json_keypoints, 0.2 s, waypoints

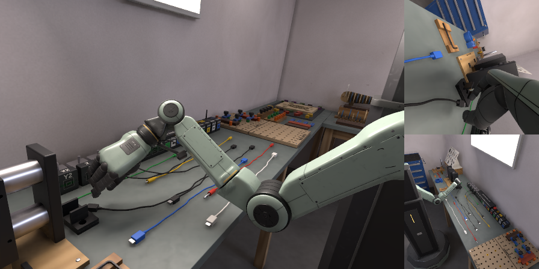R 313 -633 60, 20 -50 -84, 97 20 11, 16, tips 20 32 148, 20 81 150, 8 53 90, -14 49 80. Base. Camera 631 -128 425, -78 -53 -33, -58 81 9
{"arm": {"points": [289.2, -572.9, 161.5, 295.7, -636.4, 58.3, 330.5, -629.2, 62.3], "thumb": [19.7, 31.9, 148.4], "index": [20.5, 81.0, 149.8], "middle": [7.9, 52.5, 89.8], "ring": [-13.6, 48.6, 79.8]}, "base": [0.0, 0.0, 0.000]}

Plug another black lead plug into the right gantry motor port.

{"arm": {"points": [292.1, -577.0, 156.4, 297.0, -639.5, 52.5, 330.7, -627.2, 52.9], "thumb": [20.2, 32.6, 148.5], "index": [20.1, 79.8, 149.6], "middle": [7.8, 52.0, 89.4], "ring": [-13.7, 49.1, 79.0]}}
